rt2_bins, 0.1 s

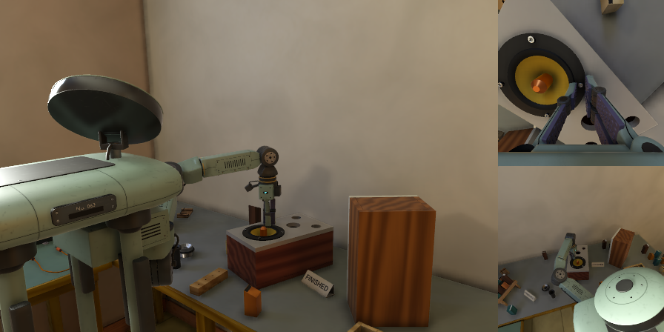R 789 77 172, 0 0 -100, 87 49 0, 13. Base. Camera -332 -899 701, 71 67 -21, 69 -73 -3

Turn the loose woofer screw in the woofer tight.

0 128 128 128 128 128 133 254 128 128 128
